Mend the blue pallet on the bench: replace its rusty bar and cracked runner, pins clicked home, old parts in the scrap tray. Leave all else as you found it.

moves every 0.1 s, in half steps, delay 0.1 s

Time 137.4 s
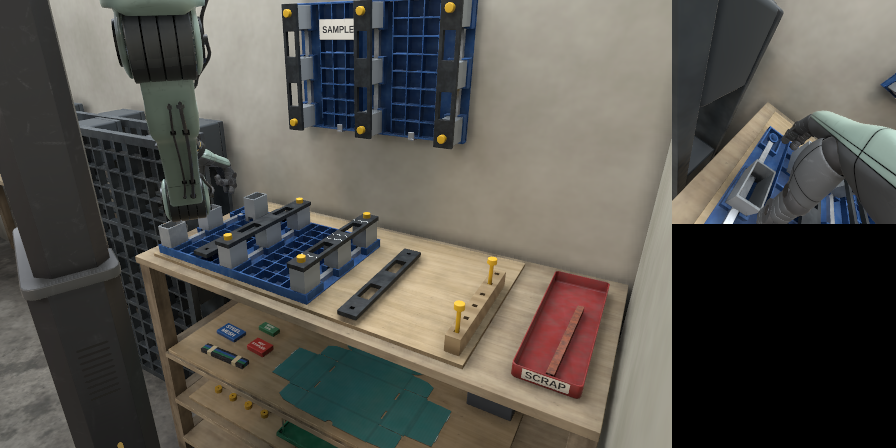C524 R407632603500600500554500584105t520494649i531618650m508618650r487548579e420596496

R594484528
R586488526
R577494522502502501500
R552508515
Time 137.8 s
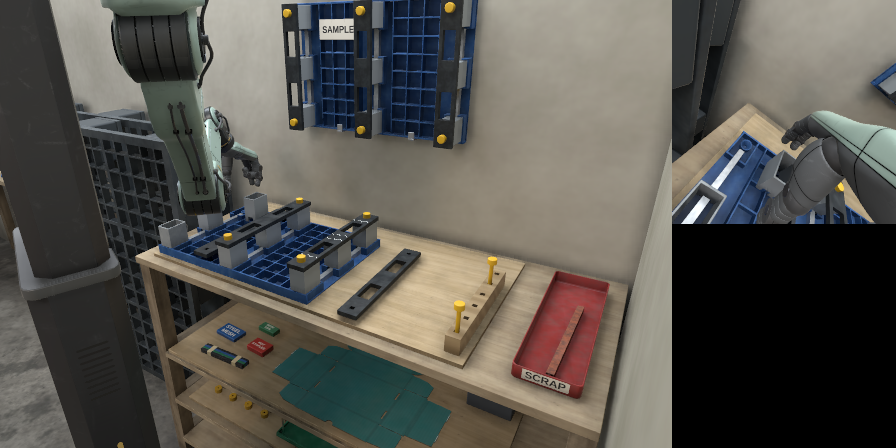C524 R427629609500600500555500584105t520494649i531618650m508618650r487548579e428595500

R527522508
R509520503
R502508501
hold
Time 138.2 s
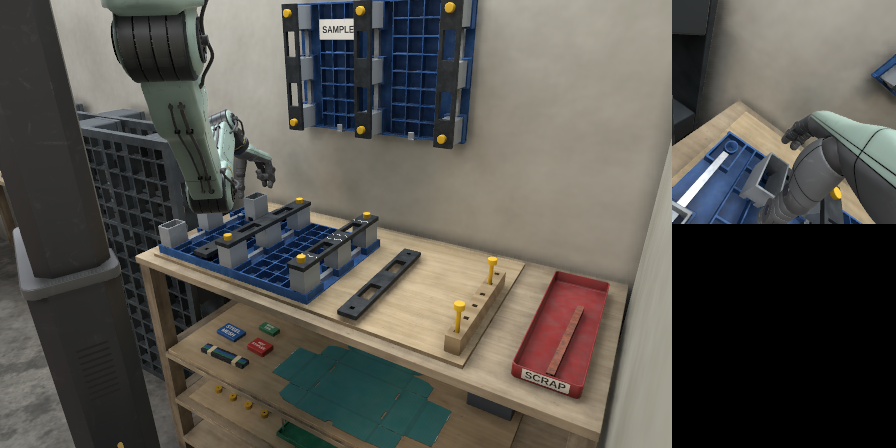C524 R433632611500600500555500584105t520494649i531618650m508618650r487548579e429595500

hold
hold
R500514500t500503500i500497500m500497500
R500526500t500506500i500493500m500494500
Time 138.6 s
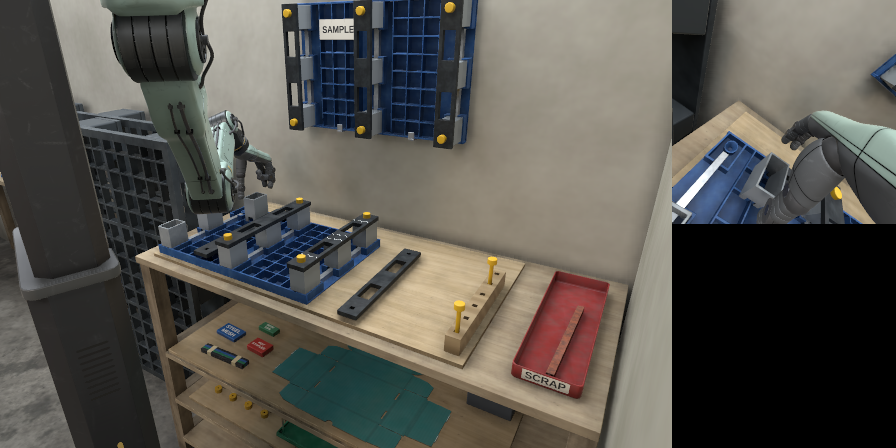C524 R433633611500600500555500583104t520495649i531617650m508618650r487548579e429595500

R500530500t500509500i500491500m500491500
R500526500t500510500i500490500m500490500
R501526498t500511500i500490500m500489500
R500522500t500510500i500489500m500489500
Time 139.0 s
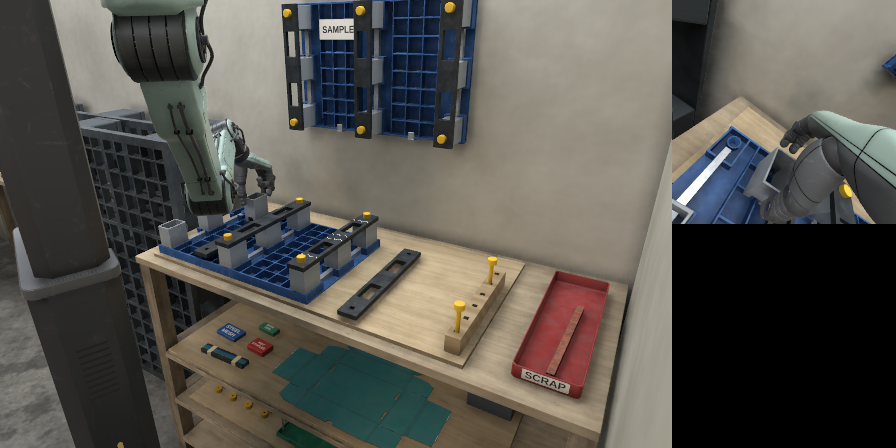C524 R433639611500600500555500583080t520507649i531605650m508606650r487548579e430596499

Rt500510500i500489500m500489500
R500504500t500509500i500489500m500489500
Rt500509500i500494500m500489500
Rt500498500i500499500m500499500
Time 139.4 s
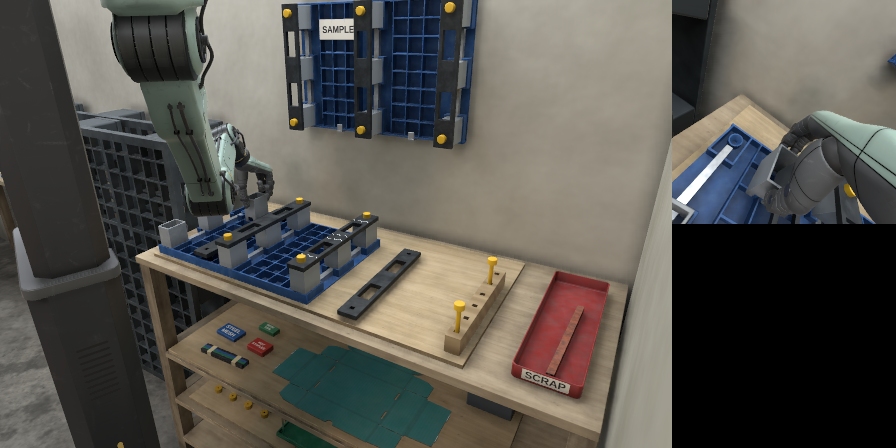C524 R433641611500600500555500583061t520514649i531594650m508594651r487548579e430596499

Rt501513498i499494499m500495498r500500499
R500498500t502529495i498487498m500489496r500500496
R500492500t503540492i498482497m500483495
R499484502t502537492r500500496
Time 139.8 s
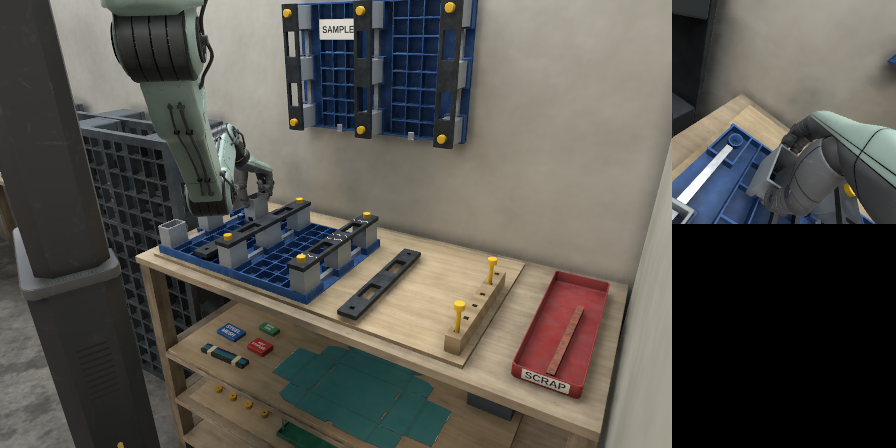C524 R433641611500600500555500583059t520516649i531594650m508594650r487548577e430596499

R492476510t502539491i498478496m500480495r500500497
R481474523r500500497
R465482543r500501497
R451492558t503540490i498479496r500501497
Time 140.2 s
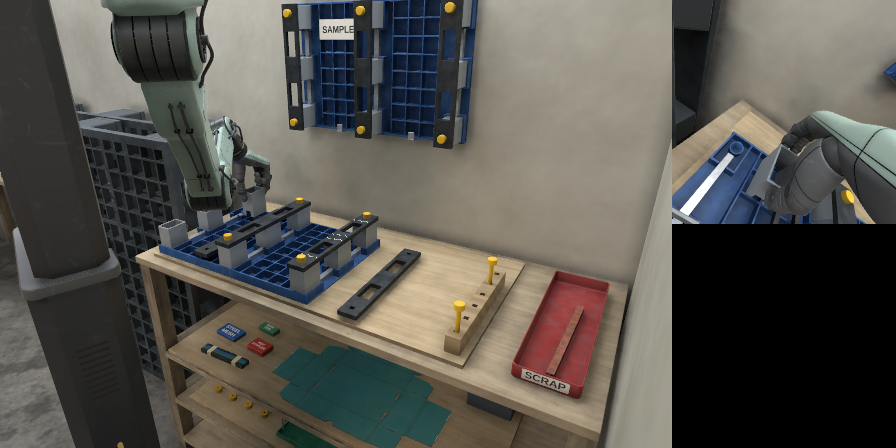C524 R429636617500600500555500583058t519516649i531593650m508593650r487549572e427591504

R447496563
R452498559t503539491i498480496r500501497
R465506543
R480516525t503537492m499481495
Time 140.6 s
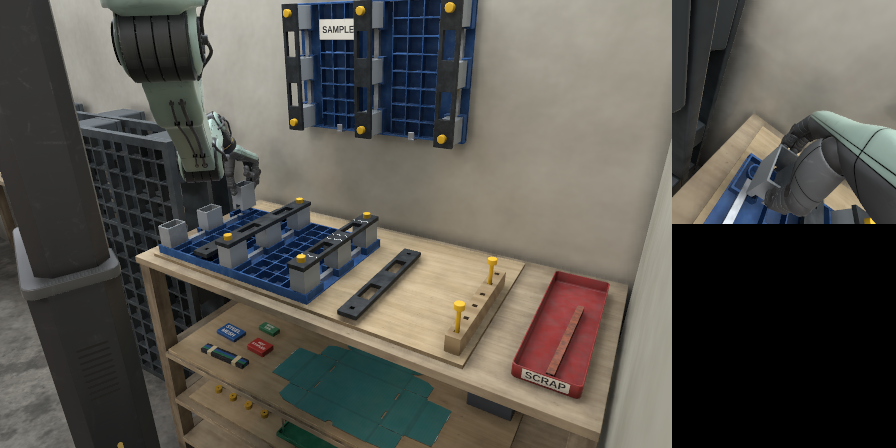C524 R418636629500600500555500583058t519516649i531593650m509593650r487550569e422578517

R490516511t503536492i498481497m499482495r500502499
R496506505
Rt503535492
hold
Ri499482497
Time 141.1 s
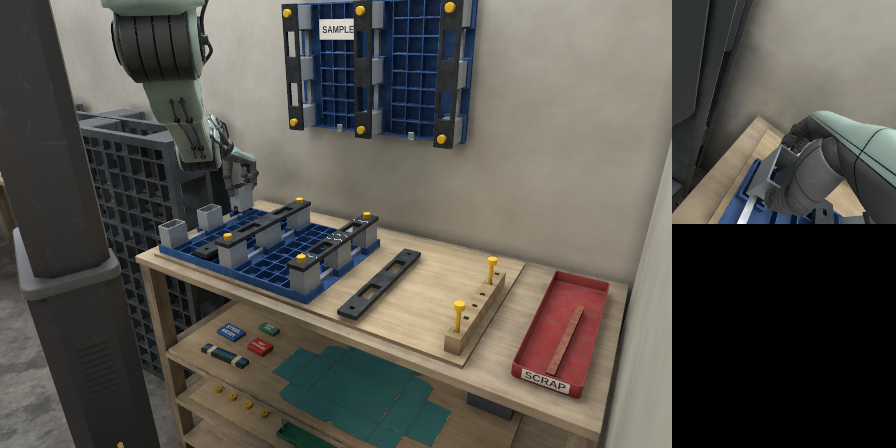C524 R417638631500600500555500583058t519516649i531593650m508593650r487552568e421576518

hold
hold
R500504500502500501500t503534493m499483496
R500510500
R500516500501500503500
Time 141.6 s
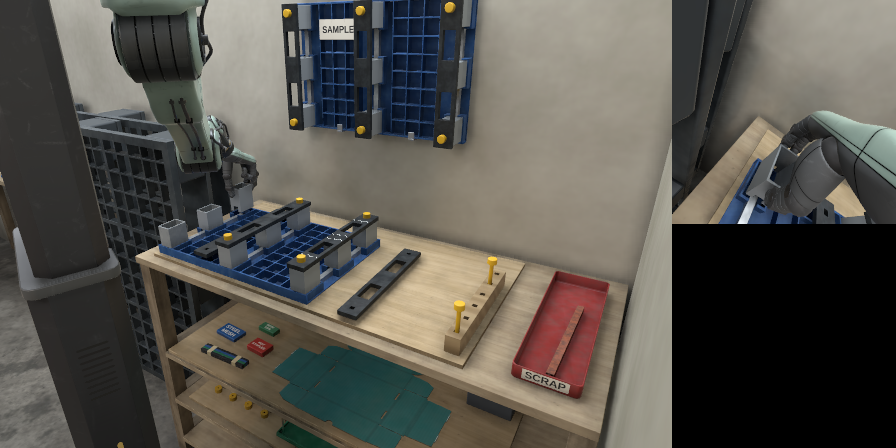C524 R417639631500600501555499583058t520516649i531593650m508593650r487552568e421576518

R500522500
R501530498
R502532494498500499500
R501538492
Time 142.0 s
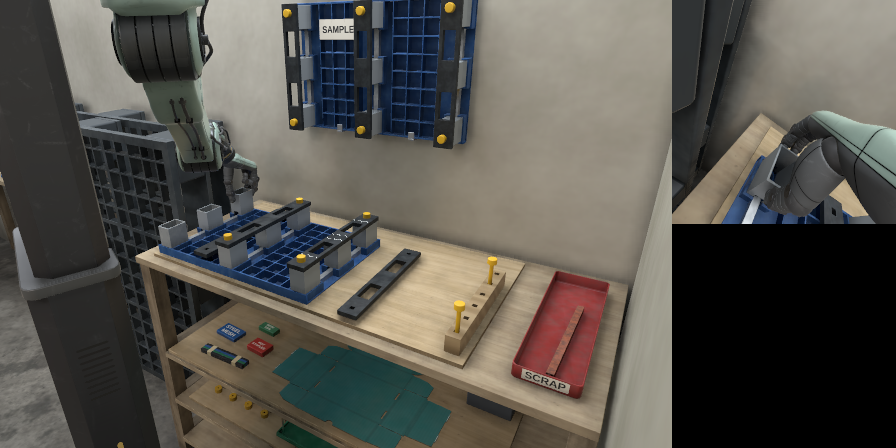C524 R417645630499600501555500583058t520516649i531593650m508593650r487552568e421576518

R500540494
R500540494
R502548490t502537492i498480496m500481495
R501550492t503539491i498479496
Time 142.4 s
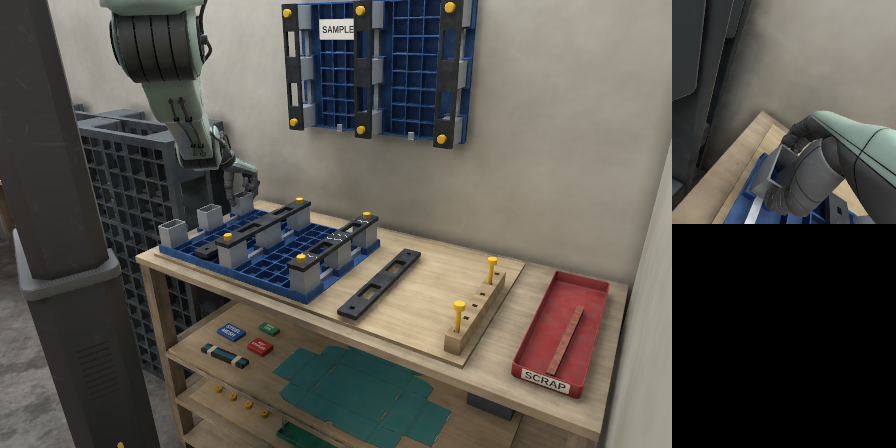C524 R417647631499600503555498583058t520516648i531593650m508593649r487552568e421574520

Rm500480495
R501530492
R500518494
R500516496t503540491m499481495
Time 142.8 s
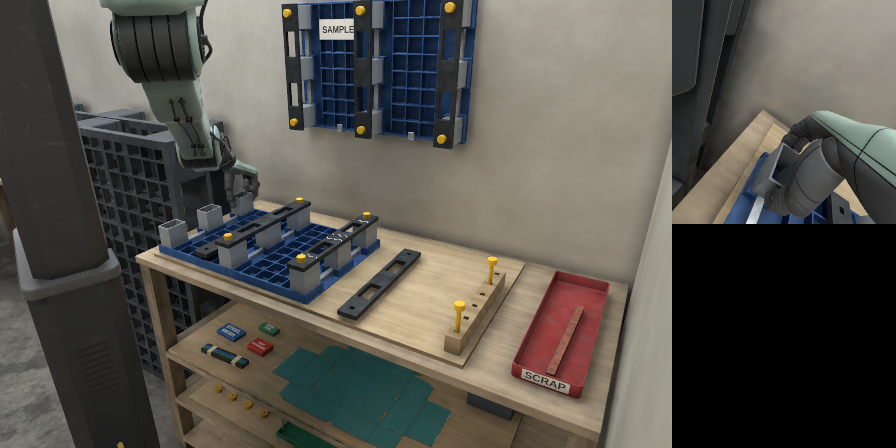C524 R417648631499600502555499583058t520515648i531592650m508592649r487552568e421574520

R500514496
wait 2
R499508497t502525496i499488498m500489497
R498502499500500500500t500504500i500498500m500498500
R498502499t500499500i500501500m500501500
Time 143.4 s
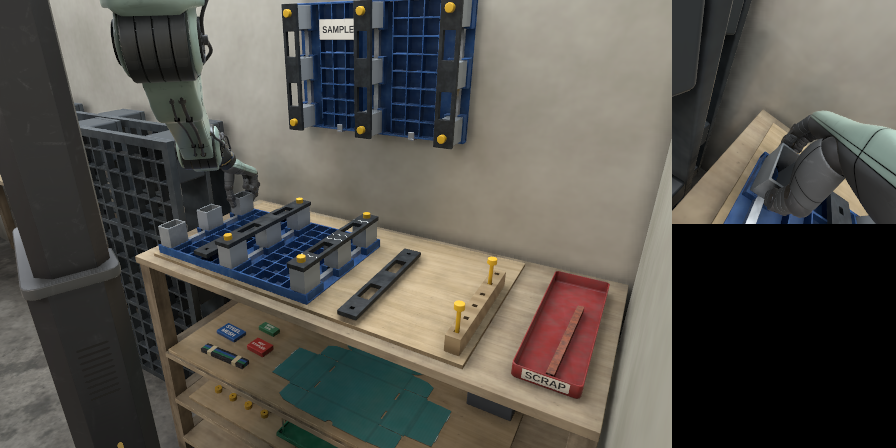C524 R417648631499600501555499583058t520515649i531592650m508592649r487552568e421574520

hold
Rt501500500i500501500m500501500
R500500500
R500498500t500496500i500504500m500503500
R500496500t500494500i500508500m500508500r500498505
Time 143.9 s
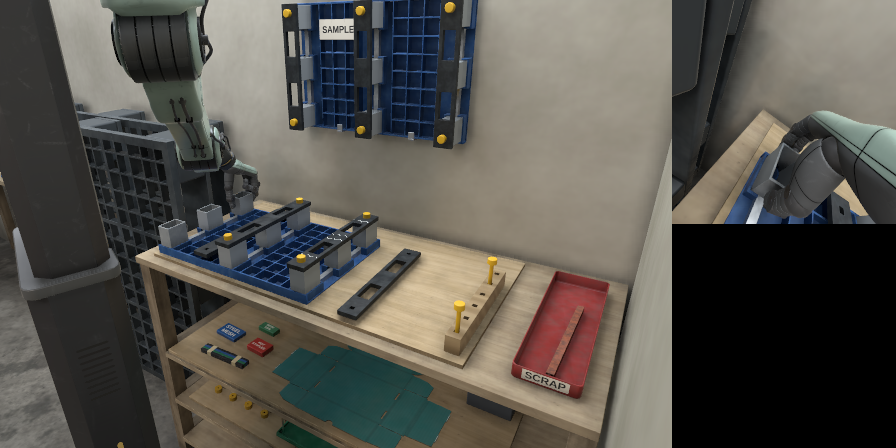C524 R417649631499600502555499583063t520513649i531595650m508595649r487552568e421575519

R500488500i500509500m500509500r500497508
R500476500t500498500i500505500m500505500r500497508
R501458498t500501500r500499506
R500442496r500500504
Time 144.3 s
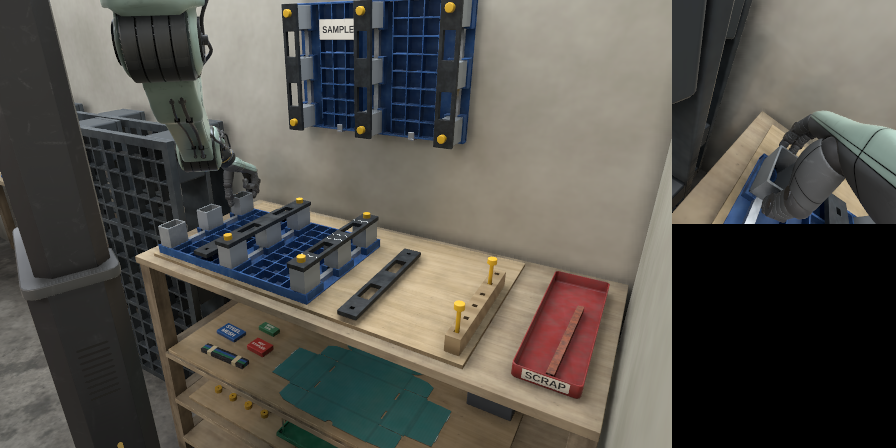C524 R417644631499600502555499583077t520507649i531603650m508603649r487549576e421576518

R504440482
R508448467t500501500
R514472445
R518494430498500499500
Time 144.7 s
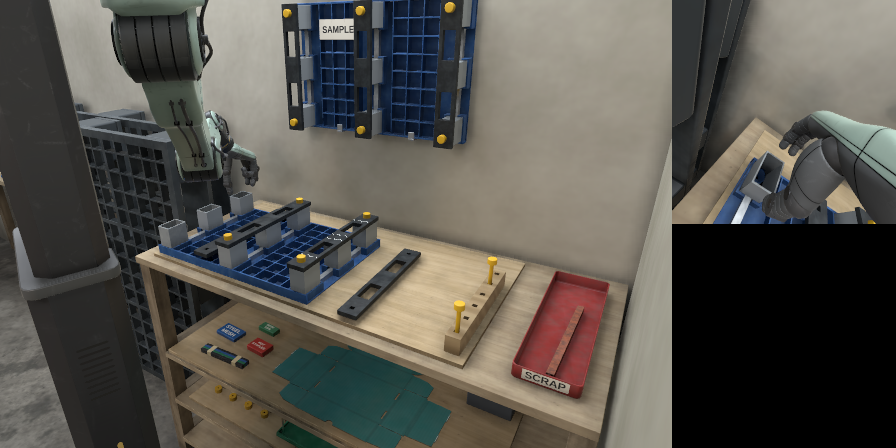C524 R418633627499600502555499583075t520509649i531603650m508603650r487549579e422582514

R520508418
R521512408
R522512399496500499500
R524512394
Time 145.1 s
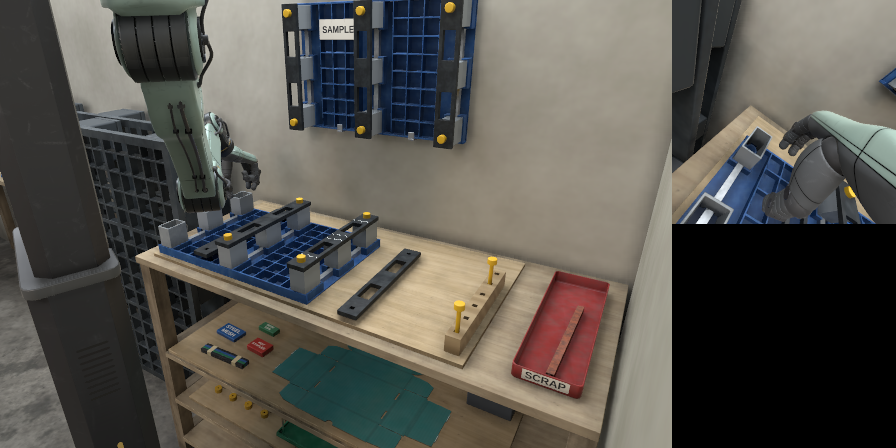C524 R423633607499600502555499583075t520509649i531603650m508603650r487549579e426599493

R526514396
R524518402498498499500
R521526416
R514538445496500499500
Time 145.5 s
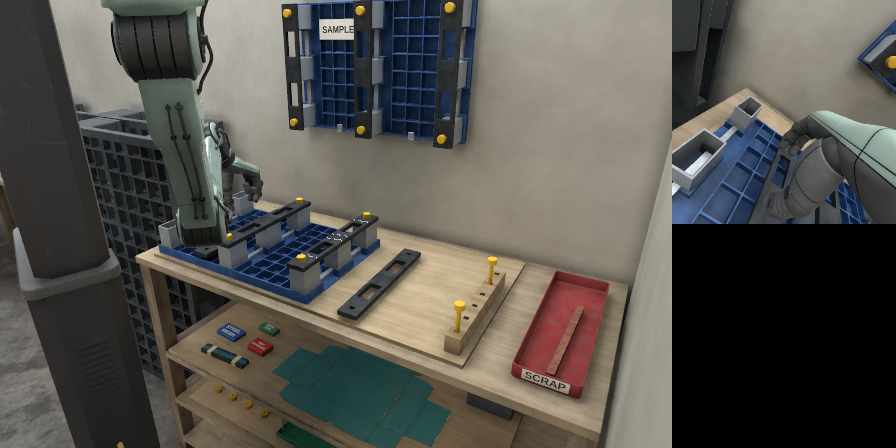C524 R428636584500600502554499584075t520509649i531603650m508603650r487549579e430609474

R507540475
R502526494
hold
hold
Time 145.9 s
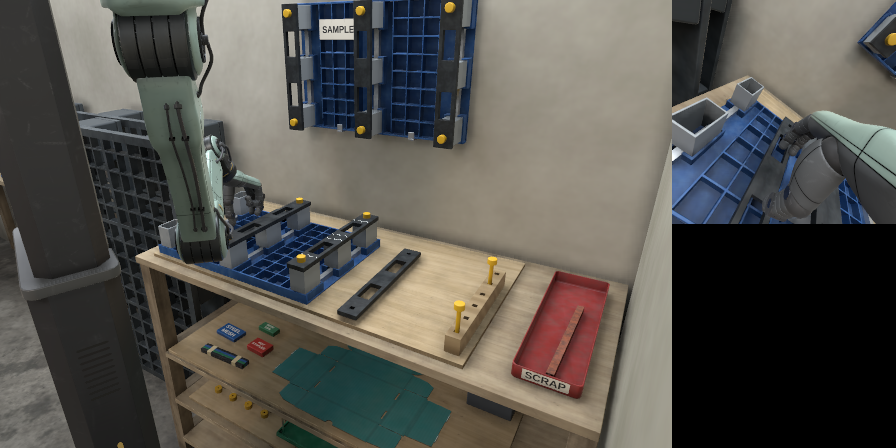C524 R429643579500600500554500584075t520509649i531603650m508603650r487549579e431610470

R501500498
hold
hold
hold
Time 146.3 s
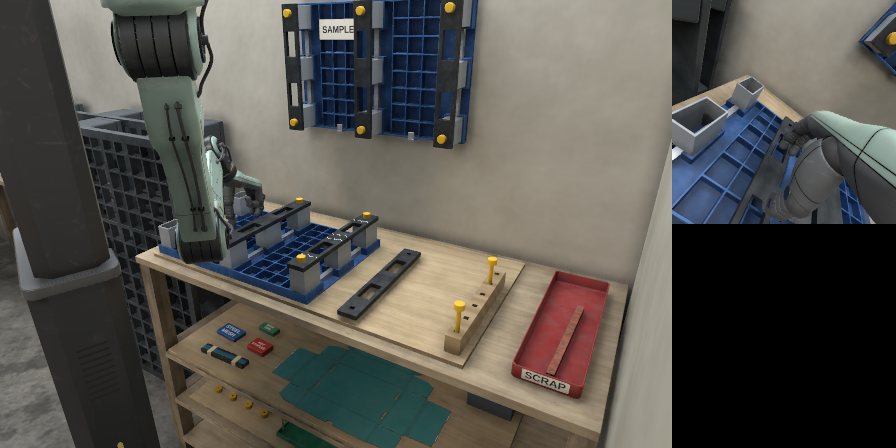C524 R429643579500600500554500584075t520509649i531603650m508603650r487549579e431610470

Rt500497501i498504501m499491498
Rt500489501i494512501m498473486
Rt500483500i493514500m499454460
Rt500482498i493513498m501461451
Ri494510498m502479462
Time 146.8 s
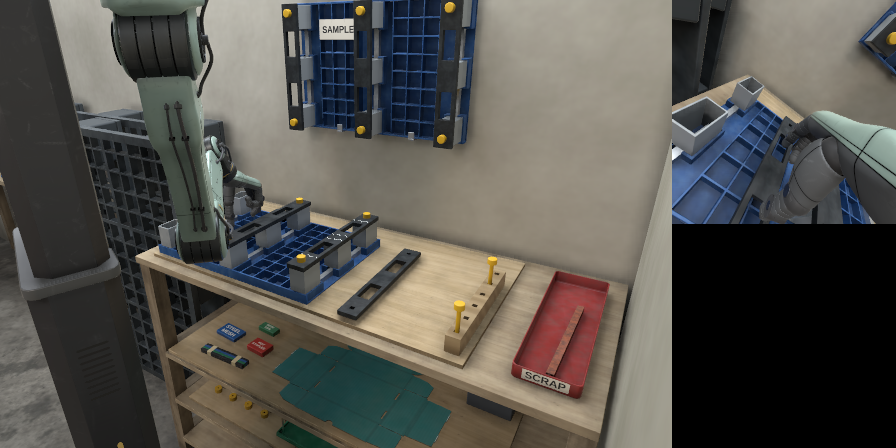C524 R429643579500600500554500584076t520498650i526615651m506573633r487549579e431610470

Ri496507498
Rm500498492
Rm500500494
hold
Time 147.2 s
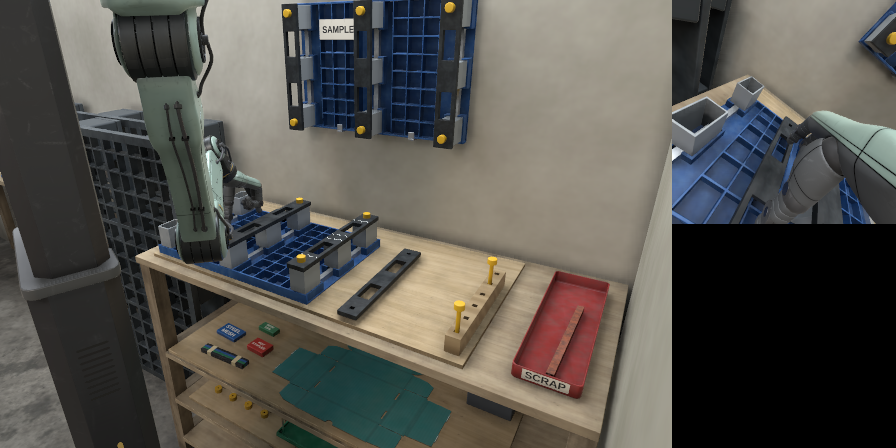C524 R429643579500600500554500584082t520487648i520625648m508552594r487549579e431610470

hold
hold
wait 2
R502524501
R502546501
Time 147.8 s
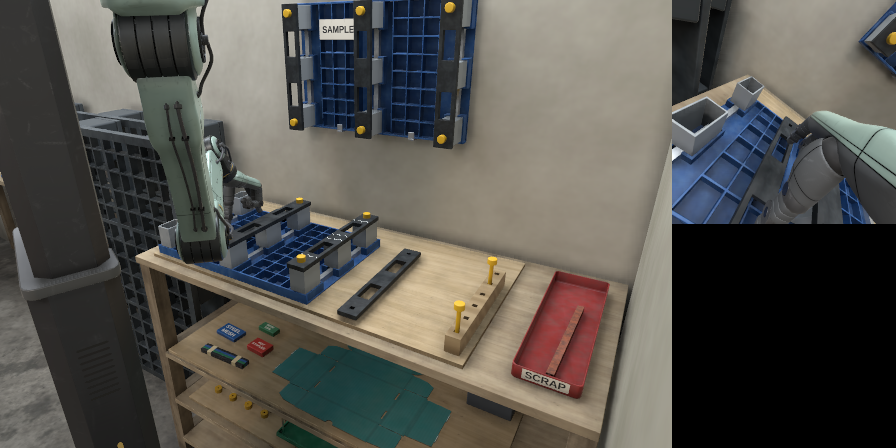C524 R429643579500600500554500584082t519487647i520625648m508552590r487549579e431611470

R501550498
R500542500
R500524500
hold
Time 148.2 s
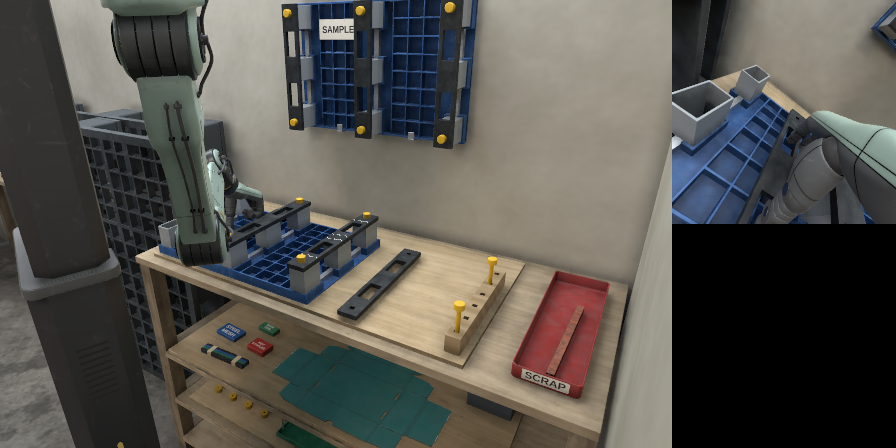C524 R429654579500600500554500584082t519487647i520625648m508552590r487549579e431611468

hold
Rt500504501i500497501
Rt500508501i500491502
R500498500t500511501i500488502
R500500500t500511500i500487500
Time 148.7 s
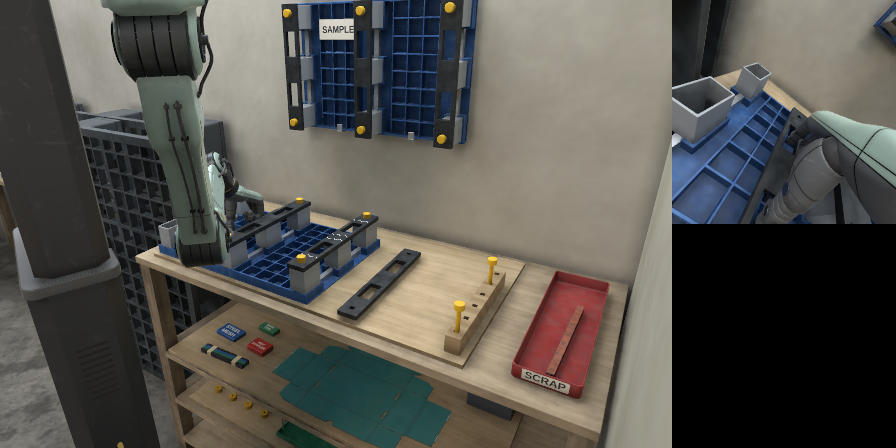C524 R429654579500600500554500584073t520493649i520619650m508552590r487549579e431611468

Rt500511500i500489500
Rt500510500i500490500
Rt500511500i500490500
Rt500511500i500496500
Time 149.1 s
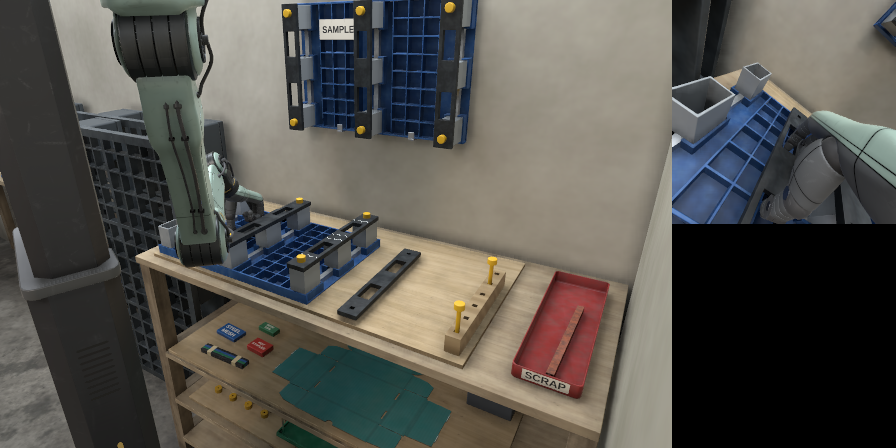C524 R429654579500600500554500584055t520505649i520606650m508552590r487549579e431611468

Rt500499500i500496500
Rt500505500i500493500m500500499
Rt501519499i502477498m500500497r500500497
Rt502536495i503465494m500499496
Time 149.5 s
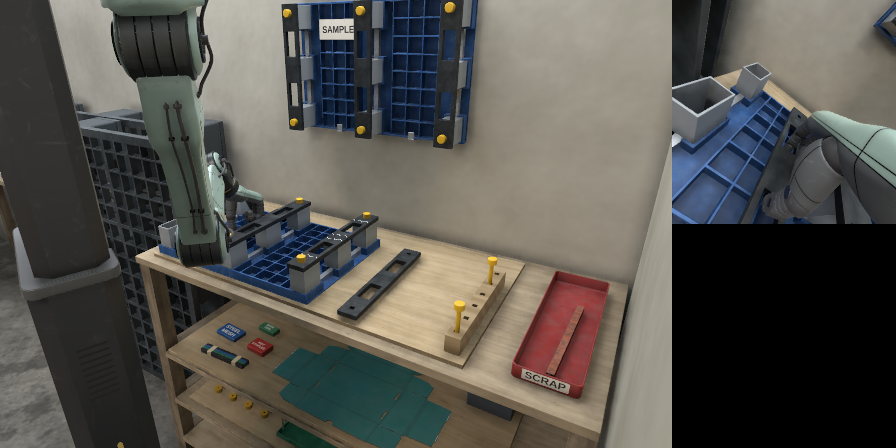C524 R429654579500600500554500584048t520509649i520601650m508552590r487549579e431611468

Rt502539493i504463492m500500496r500500496
R500492500t502541493i504462492m500500496r500500497
R500482500t502538493i504463492m500500496r500500497
R494462504t503535494i504466493m500500496r500500497
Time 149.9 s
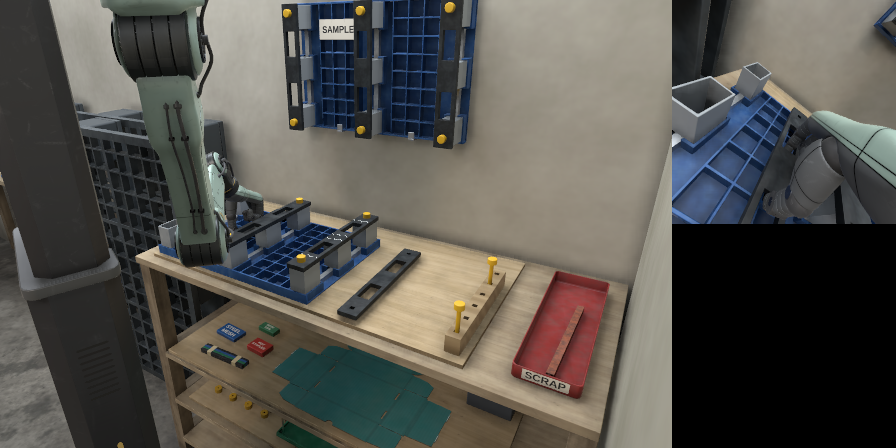C524 R429653579500600500554500584045t519511649i520599650m508552584r487549574e431611468

R483446511t503531496i504469495m500500496r500501497
R464442523t502528496i503472496m500500496r500501497
R444450535t501525497i502475497m500500496r500501497
R432462545t502524497i502476497m500501497r500501497
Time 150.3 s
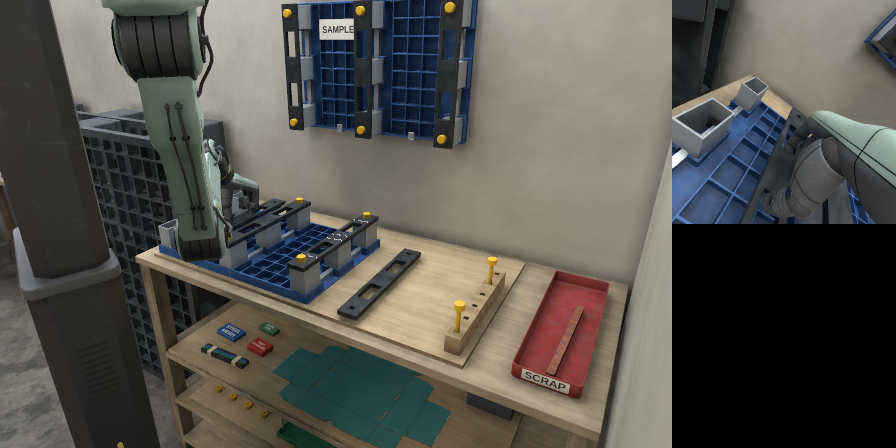C524 R423642583500600500554500584046t519511649i520599650m508552579r487550571e428608476

R427468548t501523498i502477498
R428468546i502478497m500502499r499501498
R430468545i502477497m500501499
R439474539t502525497i503474496
